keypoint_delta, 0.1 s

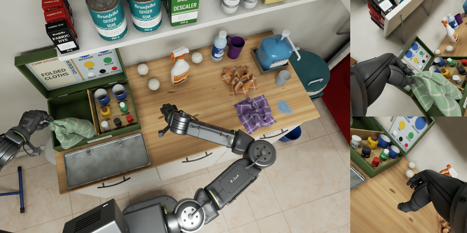R -28 995 384, -2 100 3, -42 -4 91, 53, tips 13 7 105, 18 72 106, 3 72 105, -11 73 102, -24 74 92. L -459 829 310, 7 94 34, -20 35 -92, 0, tips 12 -30 105, 18 -43 106, 5 -42 107, -11 -38 102, -23 -40 92. Base. Camera 2077, 1 93 37, 100 -1 0

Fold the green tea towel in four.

R500500500502500496498500504t500500500i500500500m500500500r500500500l500500500 L504475476511498505515496503t504467483i497520490m499511493r500500500l500500500 B500500500
